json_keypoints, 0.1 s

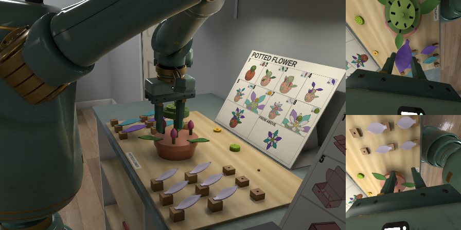R 361 -120 149, 0 10 -99, -100 -9 -1, 42. L 456 93 185, 2 6 -100, -85 53 2, 41. Base. Camera 97 -823 434, 34 88 -32, 93 -36 -1
{"right": {"points": [361.2, -131.8, 268.8, 392.2, -116.8, 149.7, 330.5, -122.7, 149.1]}, "left": {"points": [454.1, 85.5, 304.5, 430.3, 108.5, 185.3, 482.0, 76.6, 184.3]}, "base": [0.0, 0.0, 0.000]}

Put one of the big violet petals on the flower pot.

{"right": {"points": [353.0, -164.1, 256.8, 385.9, -167.4, 137.4, 328.4, -144.6, 137.0]}, "left": {"points": [464.5, 67.1, 302.4, 443.7, 86.6, 182.9, 489.9, 60.1, 182.4]}}
